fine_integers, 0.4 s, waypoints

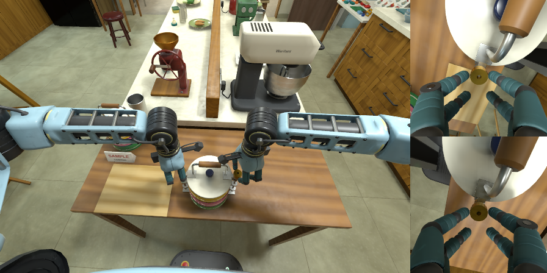R 384 -101 168, 0 0 -100, 95 32 0, 28, tips 19 -21 131, 19 23 131, -19 20 131, -19 -20 131. L 371 115 169, 0 0 -100, -95 -32 0, 28, tips 19 22 131, 19 -22 132, -19 -21 130, -19 21 130. Base. Head 4 53. Camera 128 5 683, 60 4 -80, 6 -100 0
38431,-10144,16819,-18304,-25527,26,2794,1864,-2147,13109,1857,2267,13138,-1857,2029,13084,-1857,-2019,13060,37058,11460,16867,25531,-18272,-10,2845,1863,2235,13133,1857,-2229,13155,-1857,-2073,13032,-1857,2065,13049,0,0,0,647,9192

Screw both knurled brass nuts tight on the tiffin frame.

39340,-9504,16857,-9646,-29864,54,563,1869,-577,12532,1857,-165,12182,-1857,-254,12208,-1857,250,12214,36085,10866,16882,29886,-9632,-29,514,1858,453,12572,1857,275,12222,-1857,152,12287,-1857,-205,12214,-35,74,10,635,9176
